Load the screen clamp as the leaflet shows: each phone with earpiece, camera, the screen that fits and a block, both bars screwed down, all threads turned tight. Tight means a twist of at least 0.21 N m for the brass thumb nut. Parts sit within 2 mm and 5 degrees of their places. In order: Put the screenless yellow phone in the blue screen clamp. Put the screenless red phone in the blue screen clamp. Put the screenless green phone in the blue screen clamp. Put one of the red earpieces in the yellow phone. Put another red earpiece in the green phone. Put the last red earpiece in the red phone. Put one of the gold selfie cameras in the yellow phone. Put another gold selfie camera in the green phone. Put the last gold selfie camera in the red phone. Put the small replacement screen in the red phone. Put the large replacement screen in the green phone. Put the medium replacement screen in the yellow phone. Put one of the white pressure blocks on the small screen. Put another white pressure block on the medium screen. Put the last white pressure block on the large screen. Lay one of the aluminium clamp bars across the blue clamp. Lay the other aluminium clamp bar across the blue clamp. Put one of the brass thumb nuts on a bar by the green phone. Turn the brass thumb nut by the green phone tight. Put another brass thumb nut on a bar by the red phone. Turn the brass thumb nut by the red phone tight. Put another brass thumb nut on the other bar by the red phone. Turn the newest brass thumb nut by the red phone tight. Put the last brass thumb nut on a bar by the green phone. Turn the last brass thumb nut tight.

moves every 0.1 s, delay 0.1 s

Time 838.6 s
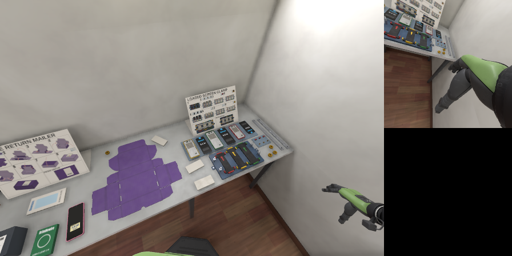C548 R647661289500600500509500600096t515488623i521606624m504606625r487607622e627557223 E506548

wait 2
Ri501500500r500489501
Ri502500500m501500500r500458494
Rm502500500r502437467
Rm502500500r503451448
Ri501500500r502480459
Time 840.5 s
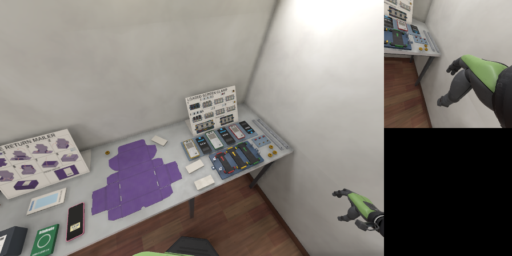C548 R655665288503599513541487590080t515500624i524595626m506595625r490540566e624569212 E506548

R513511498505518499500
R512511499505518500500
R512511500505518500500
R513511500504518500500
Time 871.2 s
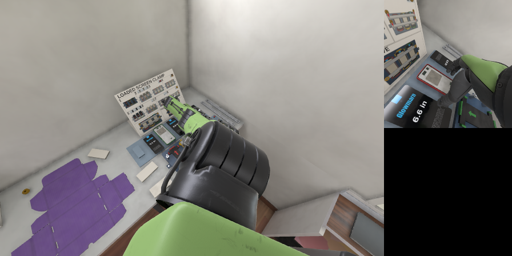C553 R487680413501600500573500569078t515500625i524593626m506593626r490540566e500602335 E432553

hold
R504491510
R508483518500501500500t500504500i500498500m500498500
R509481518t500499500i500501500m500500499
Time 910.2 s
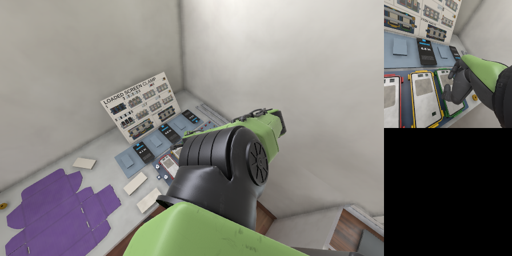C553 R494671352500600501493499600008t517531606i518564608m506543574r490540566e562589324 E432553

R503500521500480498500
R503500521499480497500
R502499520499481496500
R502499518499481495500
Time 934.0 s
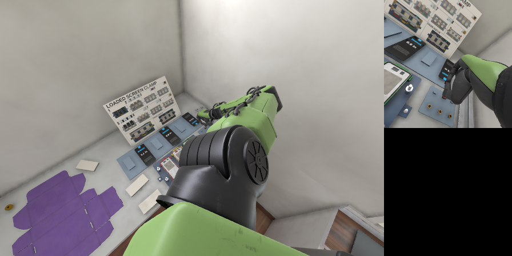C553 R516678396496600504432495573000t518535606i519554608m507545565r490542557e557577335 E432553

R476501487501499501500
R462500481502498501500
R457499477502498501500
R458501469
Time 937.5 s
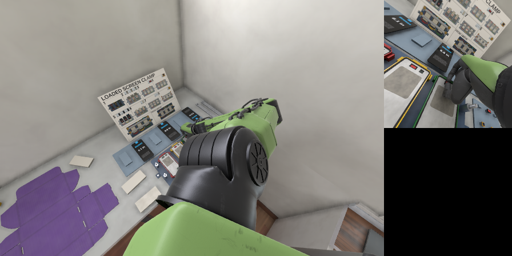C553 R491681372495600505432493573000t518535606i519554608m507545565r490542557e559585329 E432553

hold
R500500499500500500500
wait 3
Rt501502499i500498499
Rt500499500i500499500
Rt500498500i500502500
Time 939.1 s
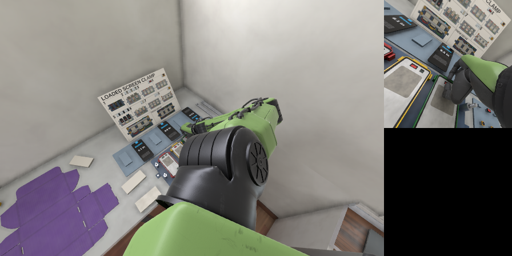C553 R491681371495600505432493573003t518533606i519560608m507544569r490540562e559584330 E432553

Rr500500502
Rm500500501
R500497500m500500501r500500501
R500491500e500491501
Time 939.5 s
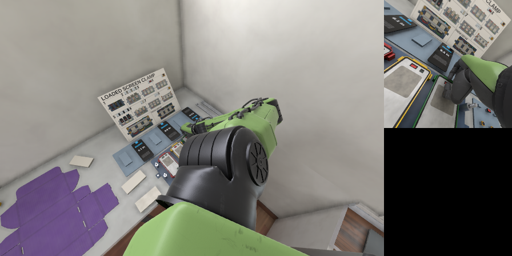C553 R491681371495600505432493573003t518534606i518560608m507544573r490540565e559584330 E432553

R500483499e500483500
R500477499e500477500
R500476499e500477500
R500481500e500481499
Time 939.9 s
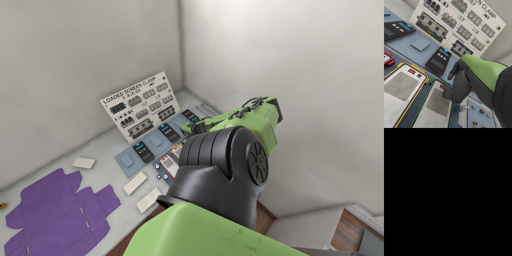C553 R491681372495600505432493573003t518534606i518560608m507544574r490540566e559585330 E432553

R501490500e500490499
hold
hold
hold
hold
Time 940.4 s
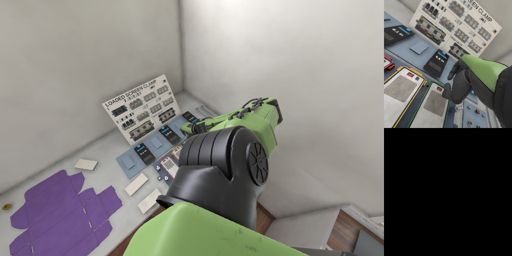C553 R491681371495600505432493573003t518534606i518560608m507544574r490540566e559584329 E432553

R501496511501499500500t500498500i500502500
R504492524502499501500t499496500i499504500
R512491537502498501500i499503500
R522492541501498501500
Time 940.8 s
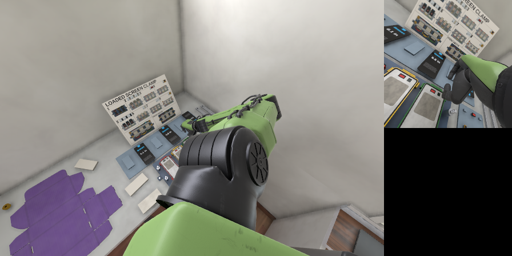C553 R492679378495600506431492572008t517531606i518563608m507544574r490540566e558583332 E432553

R532495539500499500500
R540497533499501499500
R545498528498502499500
R545497525498502499500
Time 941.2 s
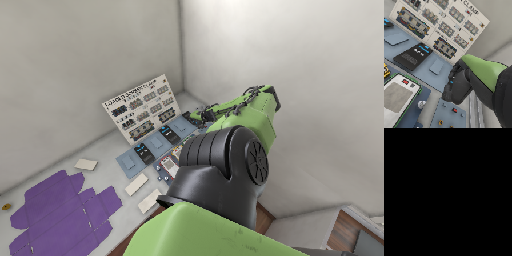C553 R506677393495600505431493572009t517530606i518564608m507544574r490540566e556577336 E432553

R539496520499502498500
R530495516500502499500
R519496510500502499500
R512497506
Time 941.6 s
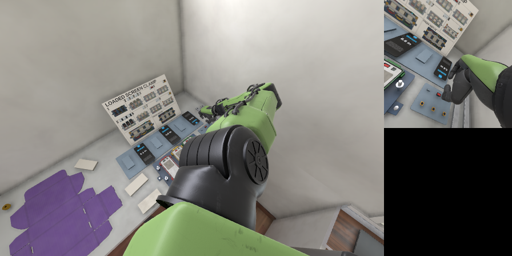C553 R521676401496600504432495573009t517530606i518564608m507544574r490540566e556575336 E432553

R506498503
hold
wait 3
R500501499
R500505499e500505500
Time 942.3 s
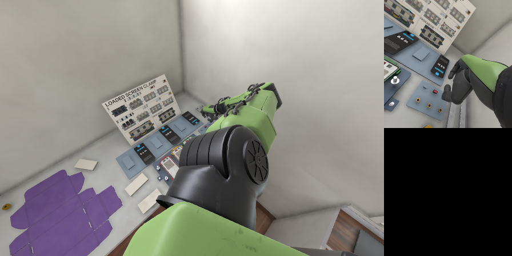C553 R523675402497600504433495574009t517530606i518564608m507544574r490540566e556575336 E432553

R500512500e500512500
R499520500e500520500
R499526501e501527498
R500529501e501530497
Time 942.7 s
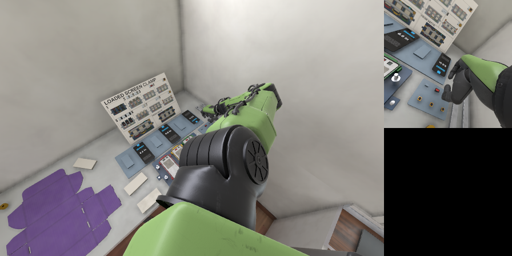C553 R523675402497600504433495574009t517530606i518564608m507544574r490540566e557576336 E432553

R500527501e501528498
R500525500e500525499
R499523500e500522500
R499519501e499517503
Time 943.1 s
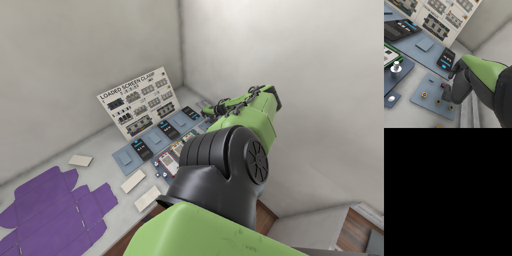C553 R523676402496600505433494574009t517530606i518564608m507544574r490540566e557577336 E432553

R500510501e499510504
hold
hold
hold
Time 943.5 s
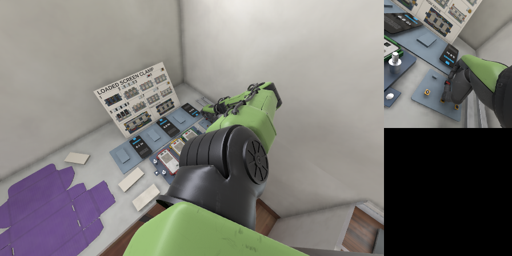C553 R523675402497600504433495574009t517530606i518564608m507544574r490540566e556575336 E432553

hold
hold
Rt501504500i501496500
Rt501505500i501495500
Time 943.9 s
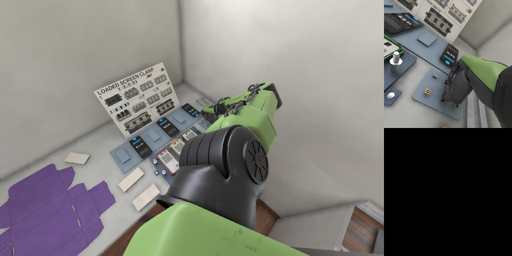C553 R523675402497600504433495574009t517530606i518564608m507544574r490540566e557575336 E432553

Rt500504500i500495500
Rt500502500i500495500
R499500500t500502500i501495500
Rt500502500i501495500
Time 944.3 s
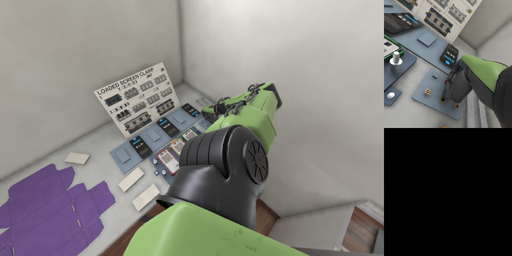C553 R523675402497600504433495574001t518534606i518558608m507544574r490540566e557575336 E432553

Rt500503500i501495499
Rt500499500i500499499
Rt500502498i500497497m500500498r500501498
Ri500496497m500500497r500500497
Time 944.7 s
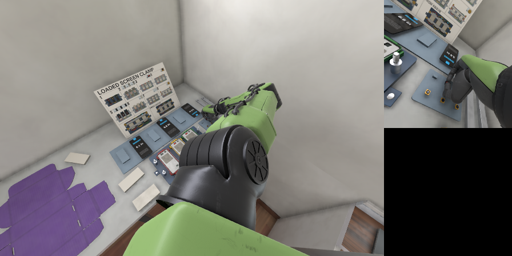C553 R523675402497600504433495574000t517535607i519555609m507544574r490540566e556575336 E432553

Rt501505497m500500497r500500497
Rt501505498i501496499m500500497r500500497
Rm500500497r500500497
Rm500500497r500500497
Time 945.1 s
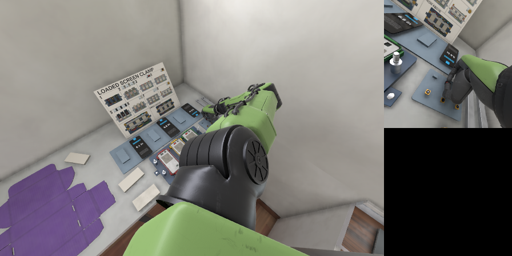C553 R523675402497600504433495574000t518534606i519554608m507544570r490540562e557575336 E432553

Rm500500497r500501497
hold
Rm500500497
Rm500501498r500501499
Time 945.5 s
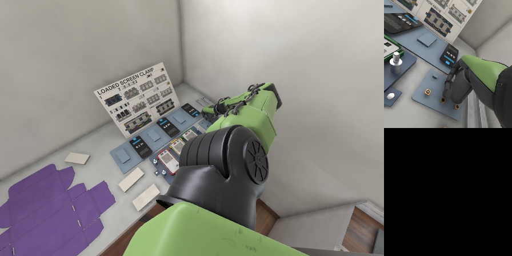C553 R523675402497600504433495574000t518535606i519554609m507544566r490541558e556575336 E432553

R500495500e500495500
R500487500e500487500
R500478499e500478501
R500473499e499473502
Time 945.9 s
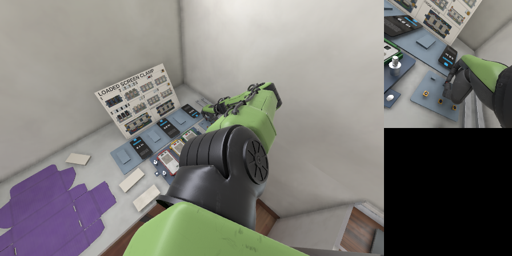C553 R523675402497600504433495574000t518535606i519554609m507545565r490542557e556576336 E432553

R500473499e499473502
R501477499e500477499
R501484498e501485498
hold
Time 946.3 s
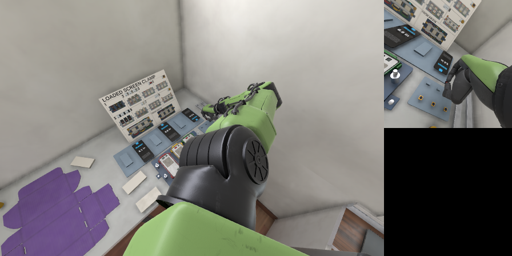C553 R523675402497600504433495574000t518535606i519554609m507545565r490542557e556576337 E432553

hold
hold
hold
hold
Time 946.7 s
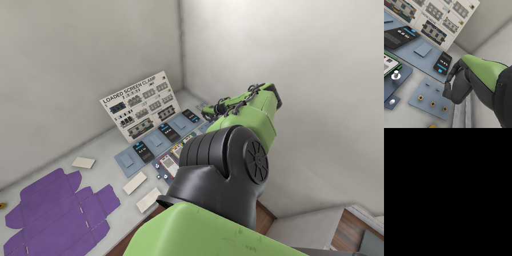C553 R523675402497600504433495574000t518535606i519554609m507545565r490542557e557576336 E432553

R487500497501498500500
R473501493502496500500
R458501487503494500500
R452500482504494500500
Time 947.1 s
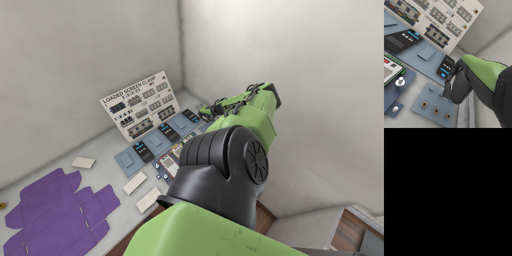C553 R516675400497600506430494571000t518535606i519554609m507545565r490542557e556575337 E432553

R449499477505494500500
R451498473505495501500
R454498469504496501500
R457498465503498502500
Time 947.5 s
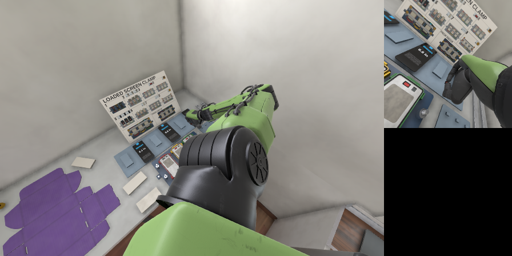C553 R496675391496599512425489565000t518535606i519554609m507545565r490542557e555577337 E432553

R459499462502499502500
R462499460502500502500
R465499457501502502500
R467498455500503502500
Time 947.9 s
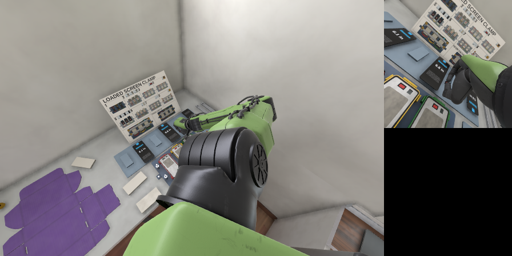C553 R480674375494599515425486564000t518535606i519554609m507545565r490542557e556584332 E432553

R470498453499504501500
R472498452497504501500
R474498451496505500500
R475497452495504499500
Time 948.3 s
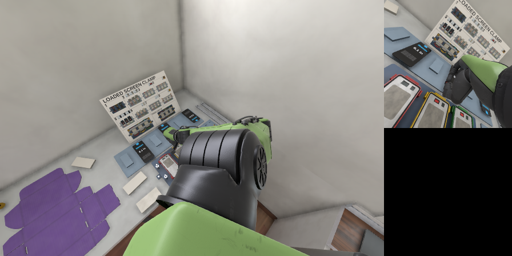C553 R467674356493599513429486569000t518535606i519554609m507545565r490542557e556599321 E432553

R480496459495503499500
R485497468495502500500
R491498479496502500500
R495499486
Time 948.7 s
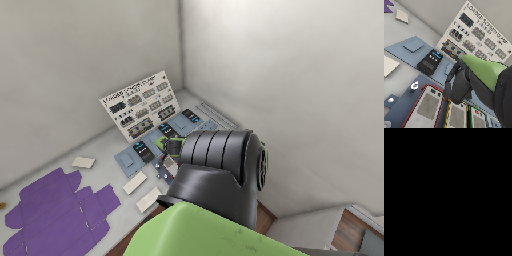C553 R459672340494600507432491573000t518535606i519554609m507545565r490542557e552612309 E432553

R497499493
hold
hold
hold
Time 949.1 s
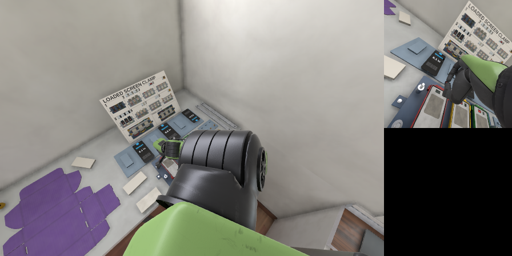C553 R458672338495600505433493573000t518535606i519554609m507545565r490542557e550614306 E432553

hold
R502501498500500499500
R503501497
hold
R501500500500500500500
hold
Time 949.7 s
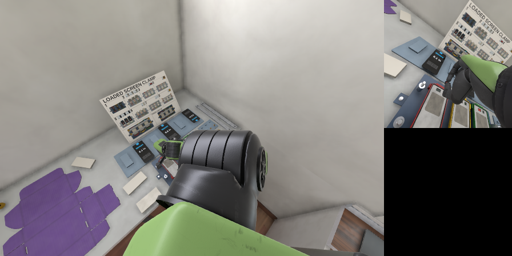C553 R459672337496600505432493573000t518535606i519554609m507545565r490542557e551614306 E432553

hold
hold
R500502499
R500509499e500508499
R500518500e500517500
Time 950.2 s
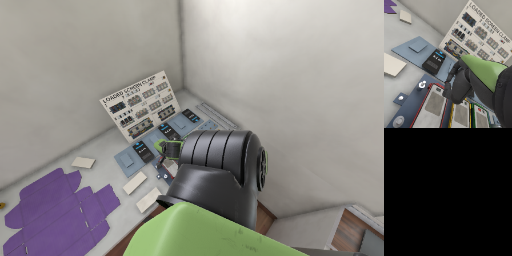C553 R459673337496600505432493573000t518535606i519554609m507545565r490542557e551614305 E432553

R500524500e500523500
R500525500e500524499
R500523499e500523500
R500517499e500519501
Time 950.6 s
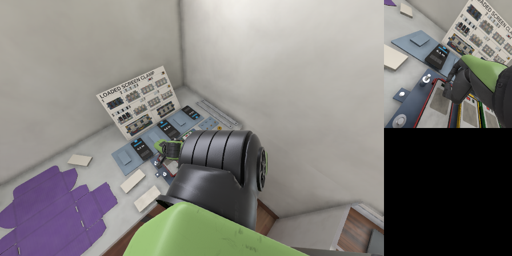C553 R459673337496600505432494573000t518535606i519554609m507545565r490542557e551613305 E432553

hold
hold
hold
hold
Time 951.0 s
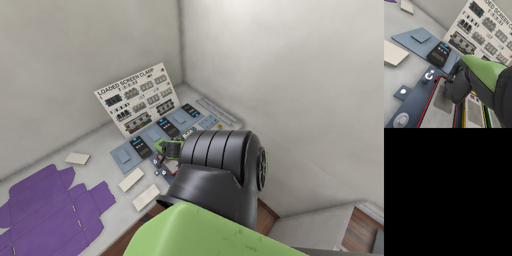C553 R459672337496600505432493573000t518535606i519554609m507545565r490542557e551614306 E432553

hold
hold
hold
hold
R499501500
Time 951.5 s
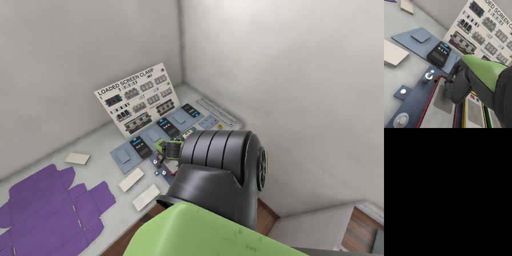C553 R459672337496600505432493573000t518535606i519554609m507545565r490542557e551614305 E432553

R498501501
hold
hold
hold
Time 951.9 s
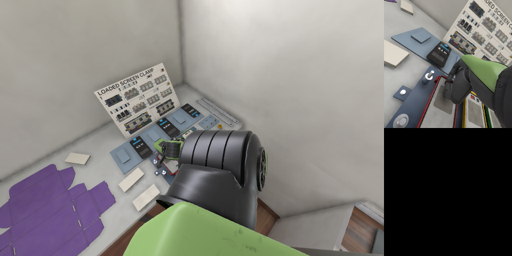C553 R459672337496600505432493573000t518535607i519554608m507545565r490542557e550614305 E432553

hold
hold
R499500501
R498500501
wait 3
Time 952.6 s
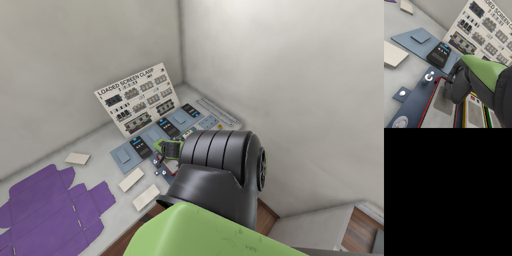C553 R459672338496600505432493573000t518535607i519554608m507545565r490542557e550614305 E432553

hold
R500501501
hold
hold
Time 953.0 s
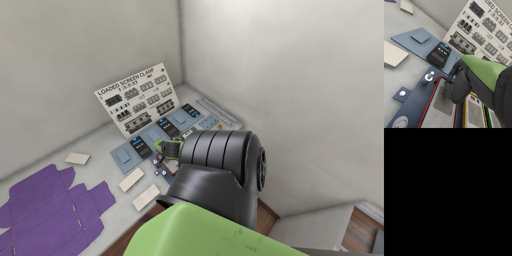C553 R459672338496600505432493573000t518534607i519554608m507545565r490542557e550614305 E432553

hold
Rt501502499i500498499
Rt500501500i500500501
Rt500498500i500502500
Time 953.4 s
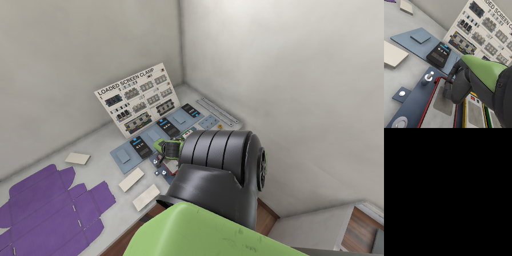C553 R459672338495600505432493573000t518534607i519554608m507545565r490542557e550614306 E432553

Rt500497500i500503500
Ri500504500
R500500500t500501500
hold
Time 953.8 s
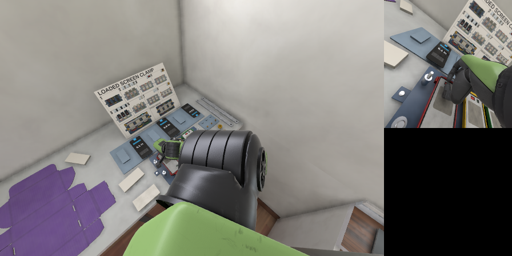C553 R459673338496600505432493573004t518532607i519556608m507545565r490542557e550614305 E432553

hold
hold
Ri499501501
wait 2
R500498500
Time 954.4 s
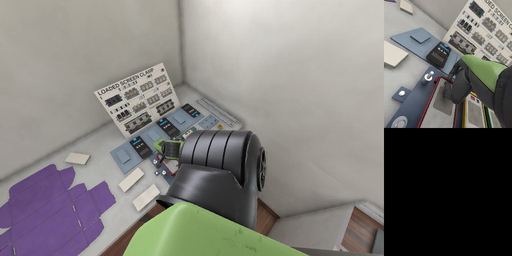C553 R459672338496600505432493573002t518534607i519557608m507545565r490542557e550614306 E432553

R500492500e500492500
R500483500i500503500m500499502r500499502e500483499
R500476500m500499505r500499505e500476500
R500472500i500501499m500499507r500499506e501475502
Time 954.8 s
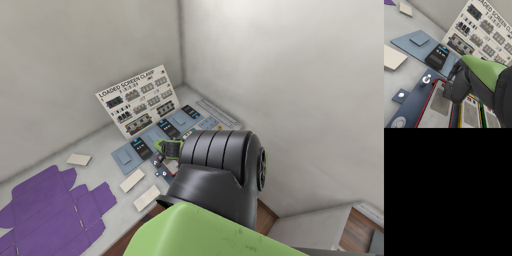C553 R459672338496600505432493573003t518534607i519560609m507544566r490542559e550615305 E432553

R500471500m500500506r500499505e501475503
R500474500m500500504r500499503e500476501
R500478500r500500502e500477499
R500483500e498480497
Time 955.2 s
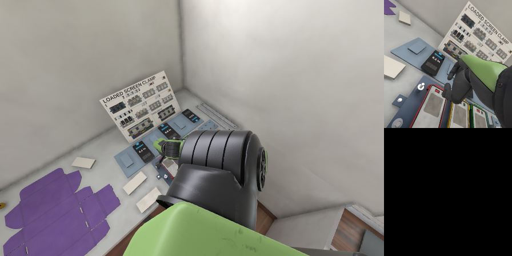C553 R459671338496600506433493573003t518534607i519560608m507543573r490540565e551615306 E432553

Rm499500501r500500501
hold
Rm500500501
hold
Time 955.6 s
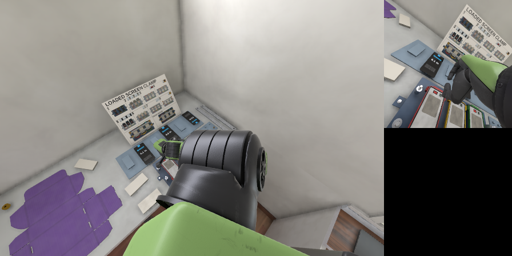C553 R459673338496600505432493573003t518534607i519560608m506543574r490540566e550614305 E432553

R500499500
R500499501t499497500i499504500
R505504509501500500500t500496500
R512510520502499500500t500497500
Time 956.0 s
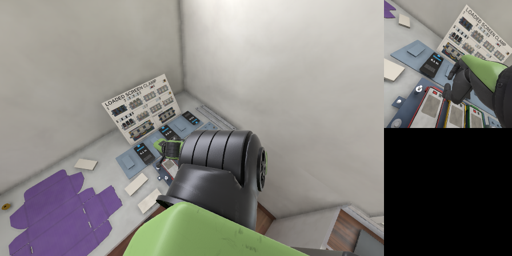C553 R459673338496600505432493573006t517532607i518562608m506543574r490540566e550614306 E432553

R521514533504498500500
R526514541504497500500
R528511546505497500500
R528508548504497500500
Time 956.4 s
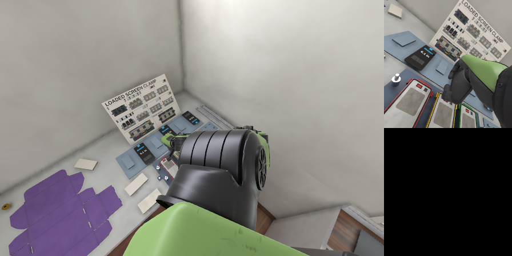C553 R468678352495599510430489571008t518530607i518564608m506543574r490540566e554607313 E432553

R529505548504497500500
R530503547503497500500
R532502546502497499500
R534501545502498499500
